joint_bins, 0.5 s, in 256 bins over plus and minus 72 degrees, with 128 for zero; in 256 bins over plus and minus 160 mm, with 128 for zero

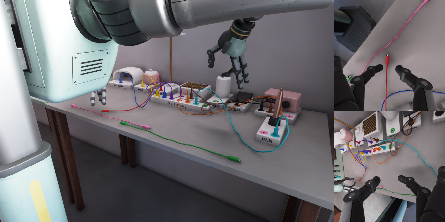R joints 123 80 -111 125 -62 17 -124, 483 -270 1022, 30 46 -84, 1 -88 -48, 39, tips 0 -30 145, 23 102 129, 0 28 147, -23 102 129. L joints 103 55 -116 134 -72 -5 26, 374 239 851, 1 -3 -100, 77 63 -1, 27, tips 0 23 145, 23 -102 129, 0 -22 147, -23 -102 129. Torso joints 689. Base. Camera -255 -529 1180, 77 50 -39, 54 -84 -1

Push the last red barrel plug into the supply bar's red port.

128 128 128 128 128 128 128 80 128 128 128 128 128 128 128 128 128 128 128 128 122 126 126 124 131 123 126 56 128 128 128 128 128 128 128 128 128 128 128 128 128 128 128 128
